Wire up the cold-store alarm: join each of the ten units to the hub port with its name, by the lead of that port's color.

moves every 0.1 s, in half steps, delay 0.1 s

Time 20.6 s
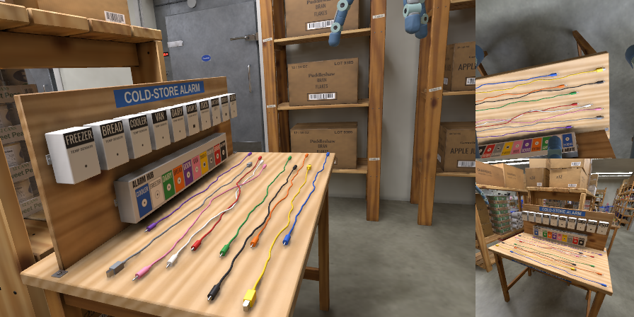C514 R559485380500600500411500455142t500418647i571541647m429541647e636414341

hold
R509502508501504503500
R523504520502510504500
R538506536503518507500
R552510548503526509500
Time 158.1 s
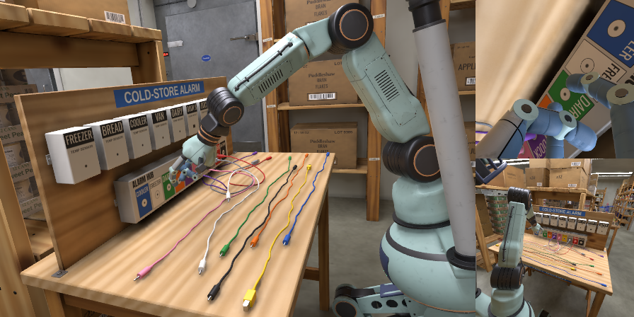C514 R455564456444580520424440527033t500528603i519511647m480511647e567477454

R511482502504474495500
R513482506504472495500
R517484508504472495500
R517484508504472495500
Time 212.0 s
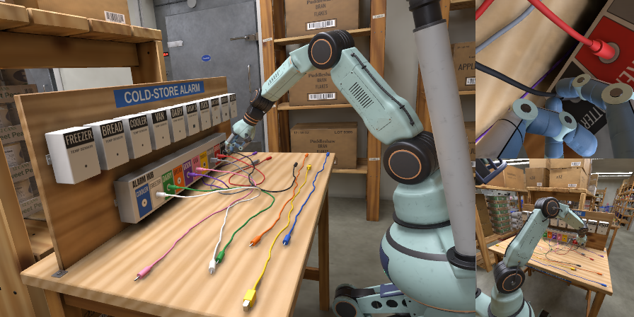C514 R486573564445581520424442528018t500527599i512503641m489504642e568485488

Rt500499499m502502500
Rt500499499i502505502m496502499
Ri506507504
Rt500500499
Ri505504503m496502500
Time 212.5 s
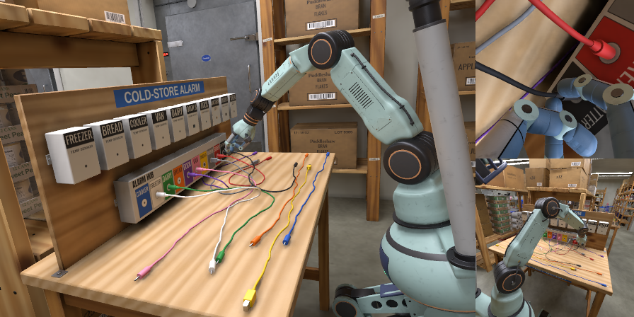C514 R486573564445581520424442528020t500527598i513506643m488505641e568485488

Rt500501500i504503502m493505503
Rt500500501i503502502m495504503
Rm498503502
Rt500500502m500501502
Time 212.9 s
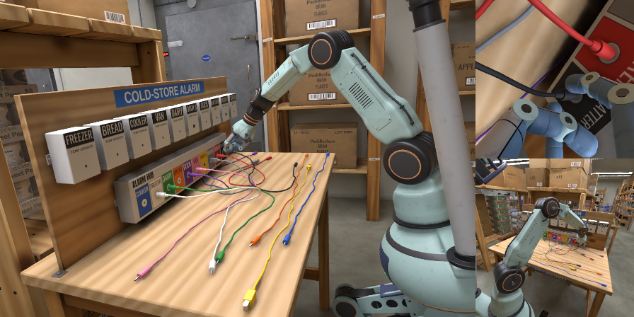C514 R486573564445581520424442528030t500528598i519511646m482509643e568485488

Rt500501502
Rt500501503
Rt500501503m499501502
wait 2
R508480497m499501501
R517462494500502500500
R522460493500510500500
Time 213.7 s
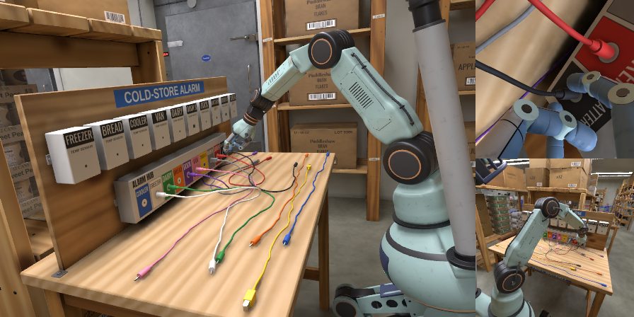C514 R486571563445581520424442528033t500529603i520511647m481511646e569485488

R524470497500520500500
R529478501500528500500
R538486504500534500500
R548494508500534500500
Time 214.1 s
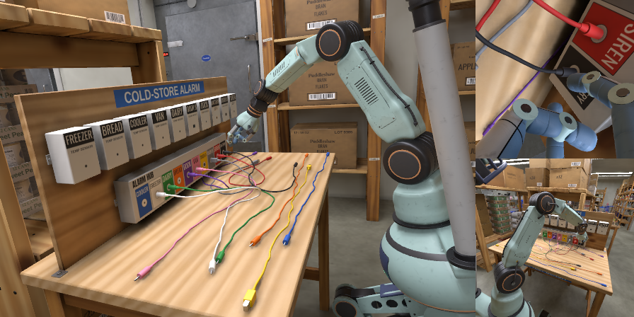C514 R492564563448581527428441538034t500529603i520511647m480512647e573480482

R554496511500536500500
R562496513501536497500
R568498514501536497500
R573502515500534500500
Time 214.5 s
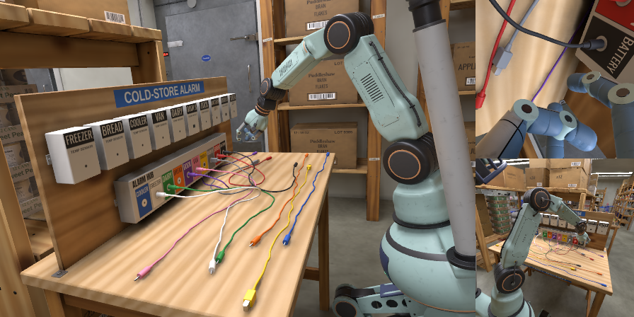C514 R504563565457581540441442556034t500529603i520511647m480512647e578476477

R580502518500536500500
R580504518499536498500
R583506519499536498500
R586506519502536499500
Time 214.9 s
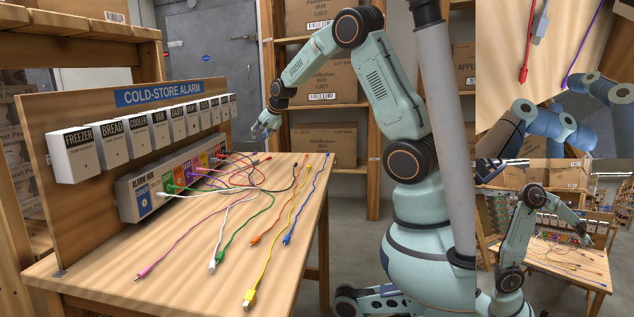C514 R521563569469581549458442569034t500529603i520511647m480512647e582473473

R584506520502534499500
R581510520499536498500
R578510519499536498500
R577512520500536500500
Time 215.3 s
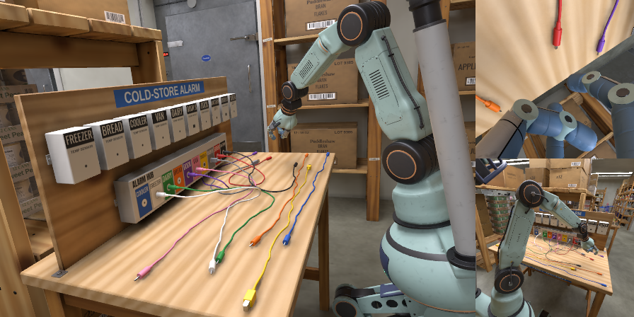C514 R540565574483581556477442578034t500529603i520511647m480512647e584472471

R571512519502536499500
R565514516501536497500
R556512514500536500500
R546514513500536500500
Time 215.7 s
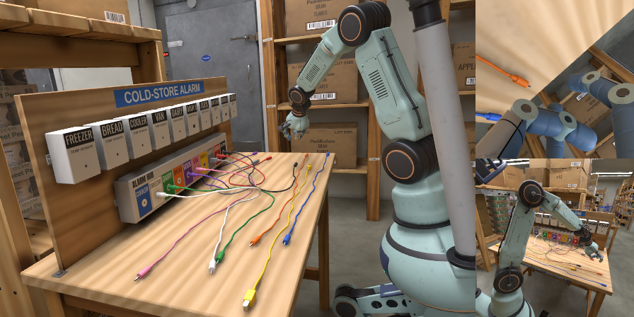C514 R556568578499581558498442581034t500529603i520511647m480512647e585472472

R538514512500534500500
R526514507500532500500
R517512504501528497500
R508510502501520497500
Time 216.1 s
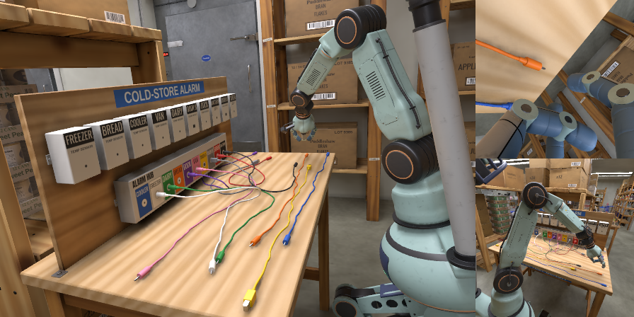C514 R565571580513581557519442579034t500529603i520511647m480512647e583473476

R503506501500514500500
R500504500500508500500
hold
hold
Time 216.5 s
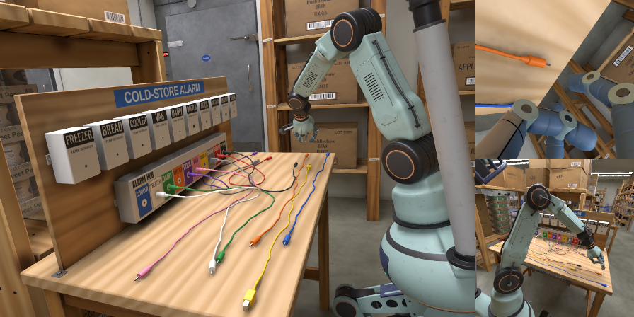C514 R566572580520581555528442576034t500529603i520511647m480512647e582475478

hold
R501514497
R500530496
R498542494500502500500
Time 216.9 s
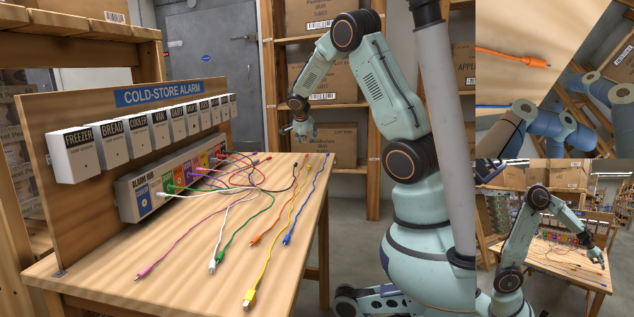C514 R566573580520581555528442576034t500529603i520511647m480512647e582475479

R498546494
R500544496
R501538497
R499530498
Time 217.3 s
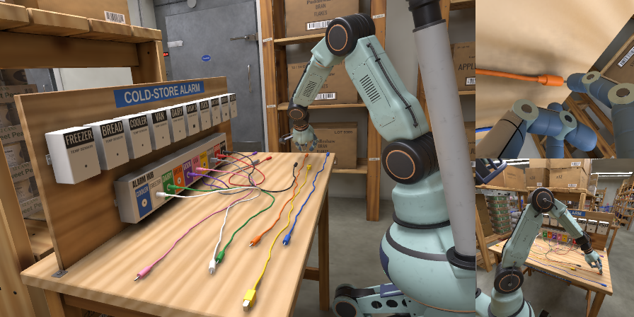C514 R566583579521581555529441576034t500529603i520511647m480512647e579477482

R499518498
hold
R500502500
hold
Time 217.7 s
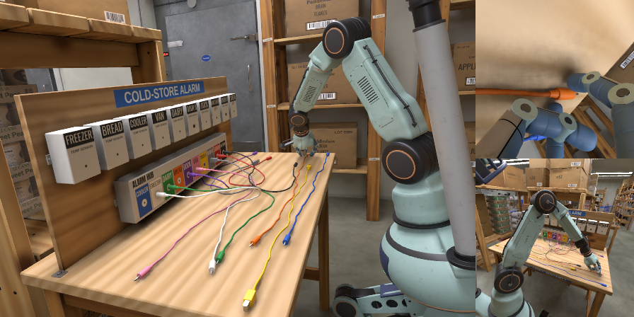C514 R566587579521581555528441576034t500529603i520511647m480512647e578479485

hold
Ri501501500m508495500
Ri485491498m522487490
Ri478487488m523486486
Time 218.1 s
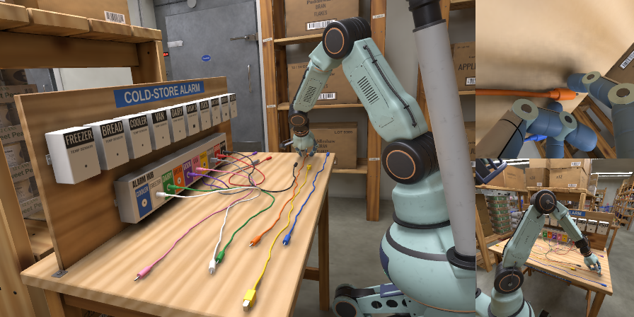C514 R566587579521581555528441576032t500529603i520511647m482511647e578479485

Ri477487487m522486484
Ri477486484m522489482
Ri476490483m523492482
Ri475493483
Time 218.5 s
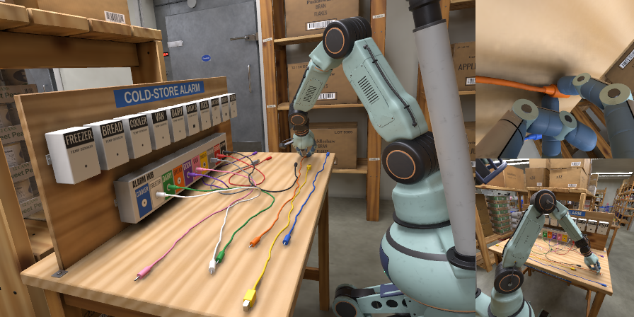C514 R566587579521581555528441576018t500529603i513503644m492499641e578479484

hold
Ri475495485
Rm520496486
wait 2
Ri509506498m486508501
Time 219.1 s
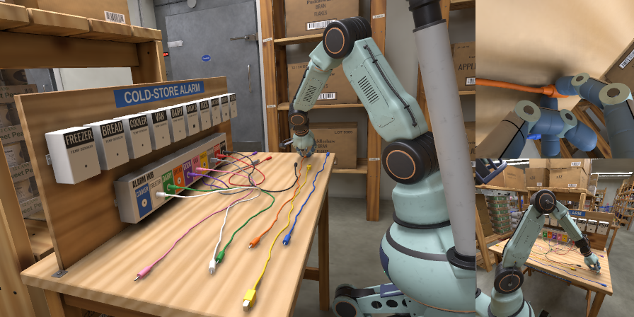C514 R566587579521581555528441576018t500529603i513502643m491498641e578479484

Ri512506498m489507499
Ri512506497m489507498
Ri513507500m485510501
Ri503504504m494507505
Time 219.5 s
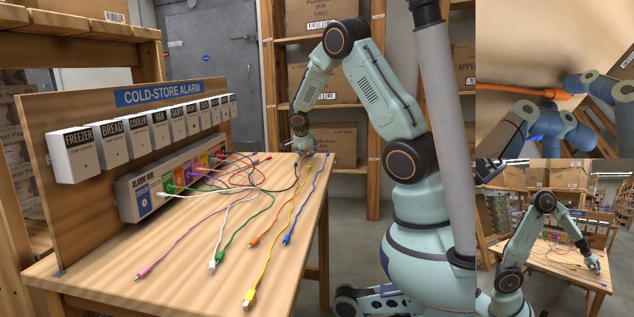C514 R566587579521581555528441576030t500529603i521507641m482504640e578479485

Ri497502505m500505506
Ri494500505
Rm505500503
hold
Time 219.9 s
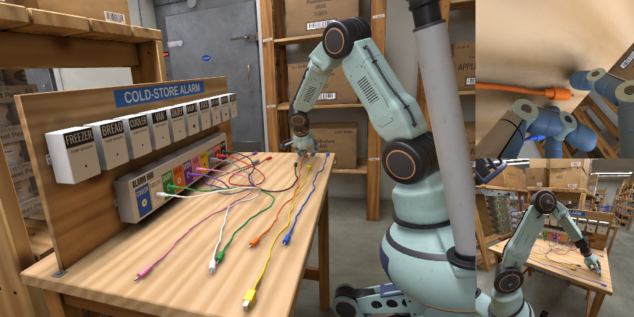C514 R566587579521581555528441576037t500529603i523511645m477511645e578479485

Ri498500501
hold
hold
R500484500
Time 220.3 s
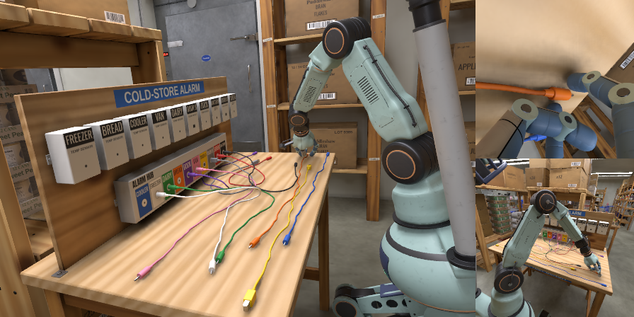C514 R566587579521581555528441576034t500529603i520511647m480511647e578479485

R500464500
R500446500
R500436500
R500434500
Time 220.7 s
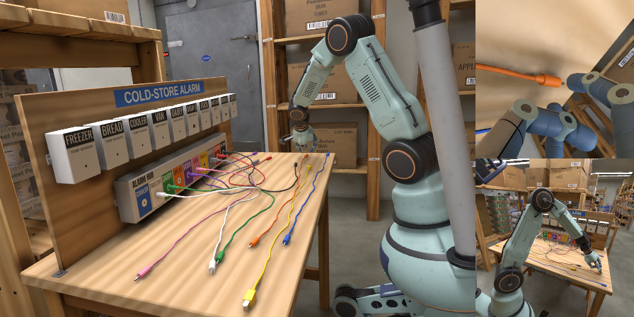C514 R566580579521581555528441576034t500529603i520511647m480511647e580477481

R501442502
hold
R500496500
R500504500
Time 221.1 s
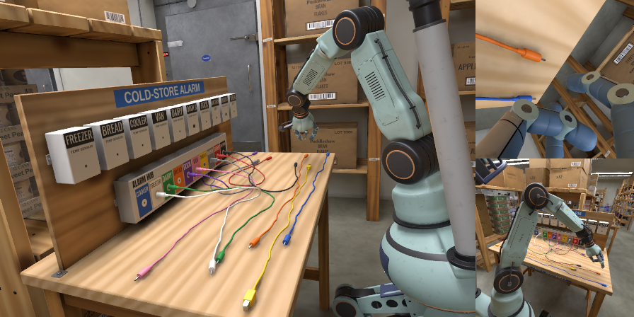C514 R566569579520581555528442576033t500529603i520511647m480511647e583474476

hold
hold
hold
R497518499500504500500
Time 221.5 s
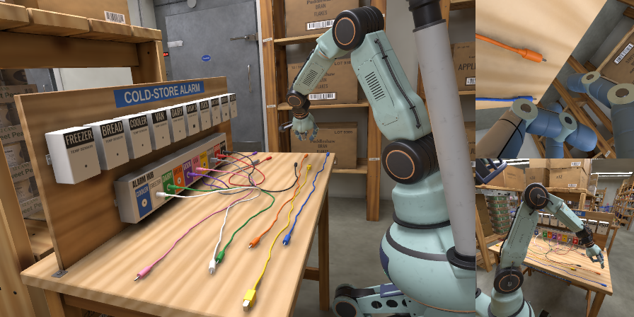C514 R566570579521581555528442576034t500529603i520511647m480511647e583474476

R495536496500508500500
R494548494500510500500
R496552493500510500500
R496554493500508500500
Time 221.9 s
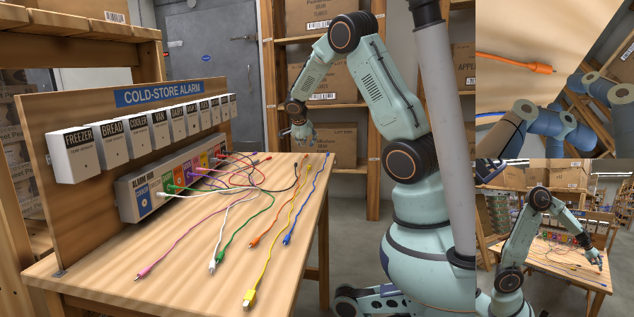C514 R565577578524581553533441574034t500529603i520511647m480511647e580476479

R497548495
R499534498
R500520500
R500510500
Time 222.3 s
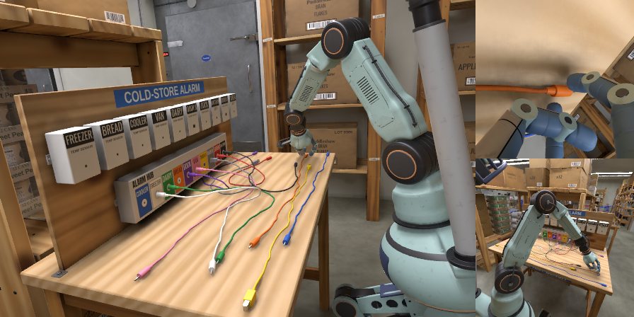C514 R565587577525581553535441573034t500529603i520511647m480511647e577479484

hold
hold
Ri497498500m508496500
Ri481489493m522488490
Ri476486486m523487486
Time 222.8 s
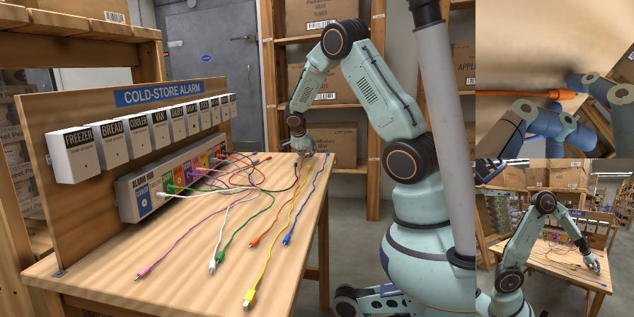C514 R565587577525581553535441573031t500529603i519511647m483510647e577479485

Ri477486485m523486484
Ri477488484m522489483
Ri476491483m523492483
Ri475494483
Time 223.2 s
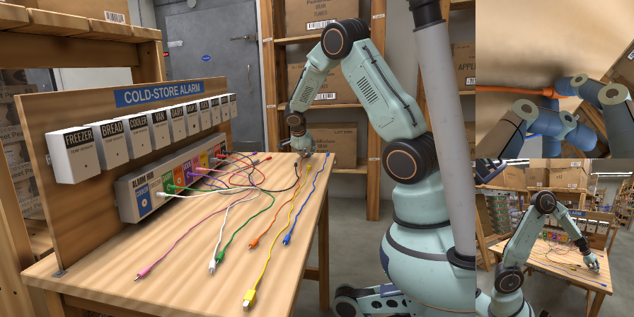C514 R565587577525581553535441573018t500529603i512502643m490500642e577479485

hold
hold
hold
R487490501500496500500
R472474504500492500500
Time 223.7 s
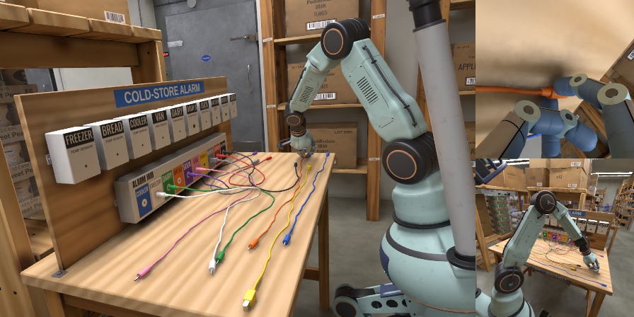C514 R564587577525581553534441573018t500529603i511501642m489499642e577479485

R458458501500482500500
R452452495500472500500
R445450485501468502500
R437454476501466502500
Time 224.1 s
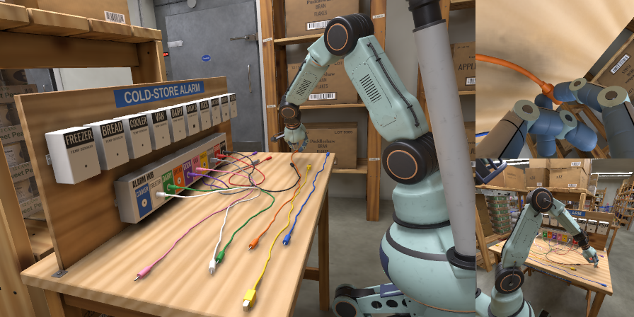C514 R555578577516581557522441578017t500529603i505505640m490492639e578477480

R435458465500466500500
R433462457500464500500i489492489
R432466448500464500500i490493490
R431470439498464501500
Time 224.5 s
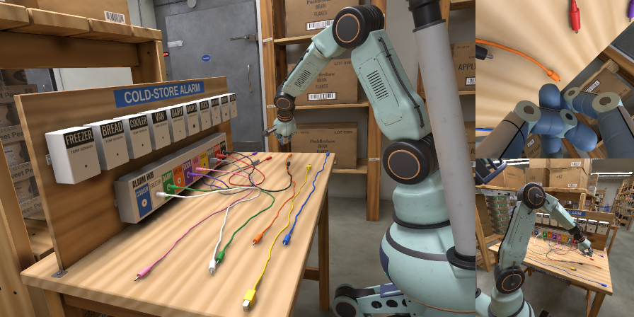C514 R540569569501580559502441580016t500529602i496503636m510489625e581473472

R431474435498466501500
R434480433500468500500
R435484430500468500500
R435486427498468501500m503504500
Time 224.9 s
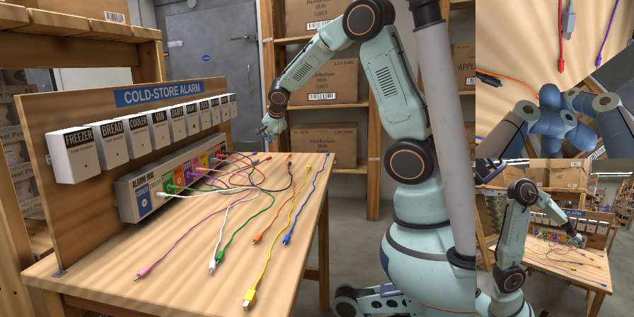C514 R525563554487580558481441578016t500529603i496503636m510489625e585470464

R437490426498468501500
R436492425498468501500
R438494424498468501500
R440496424498470501500
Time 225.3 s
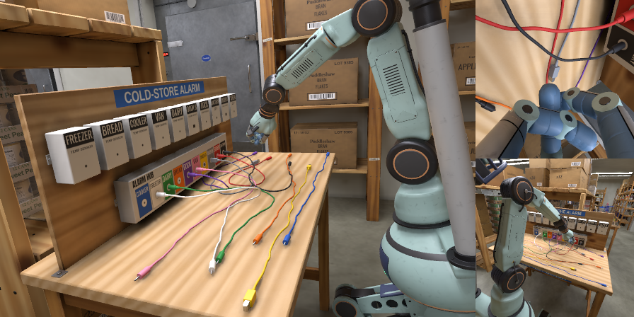C514 R510561538473581553463441571016t500529602i496503635m510489625e589469460

R439498422499468503500
R438500421501468502500
R441502421500468500500
R441504421497466499500
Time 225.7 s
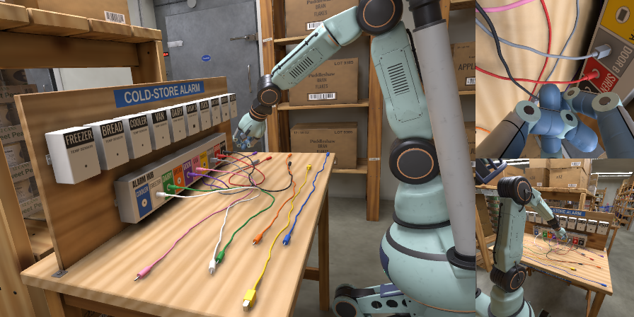C514 R496560520461580546447440560016t500529602i496503635m510489625e590468459

R442506423498466501500
R442506423498466501500
R444506426498464501500
R446508433498464501500
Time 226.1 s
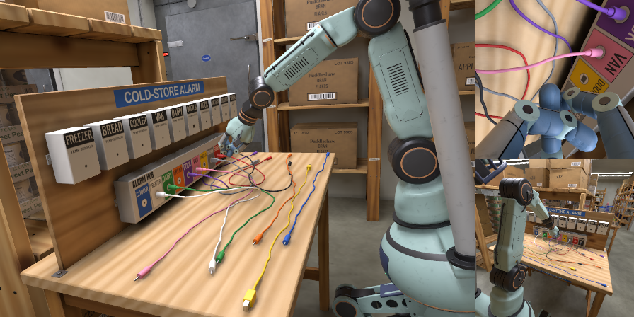C514 R484561503451580534434441546016t500529602i496503635m510489625e587469459

R450510439500464500500
R454510446500468500500
R456512452498478501500
R455512455498486501500
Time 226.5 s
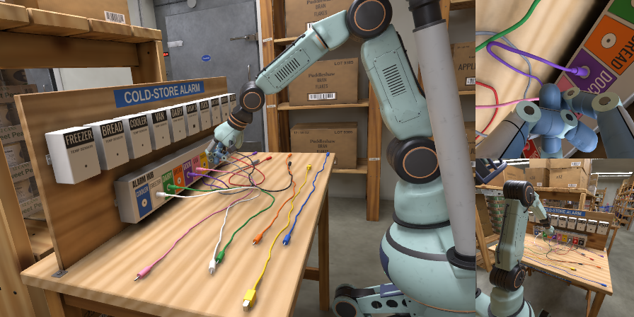C514 R473563490445580521425441528016t500529602i496503635m510489625e582471460

R461514468
R469512481
R483506492
hold
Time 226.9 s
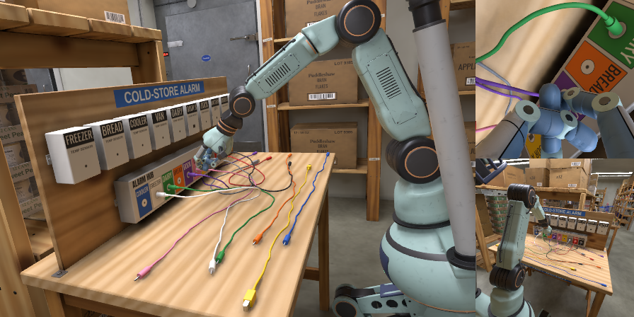C514 R465566484444581519424441525016t500529602i496503635m510489625e576473460

hold
R501500502
Ri508500508m494508511
Ri524509511m481516518
